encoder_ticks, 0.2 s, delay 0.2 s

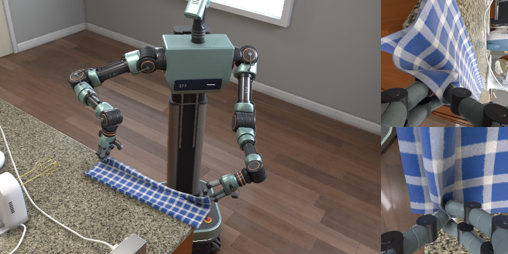R joints -12 72 122 63 -101 69, 337 -451 942, -13 -19 -97, 78 -62 1, 0, tips 0 -4 144, 12 9 145, -12 4 148. L joints 40 -8 51 58 -83 88, 625 -55 940, 5 -91 -42, -8 -43 90, 0, tips 0 4 146, 12 -4 148, -12 -4 147. Torso joints 739. Camera 1742 -362 2061, -81 17 -56, 17 98 6
1915,2868,3441,2767,894,2831,0,0,-4,144,12,9,145,-12,4,148,2502,1952,2627,2711,1107,3054,0,0,4,146,12,-4,148,-12,-4,147,739

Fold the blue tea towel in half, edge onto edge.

1921,2859,3437,2761,887,2825,0,0,5,140,12,6,144,-12,-7,142,2502,1952,2627,2711,1107,3054,0,0,-9,139,12,8,142,-12,7,142,739
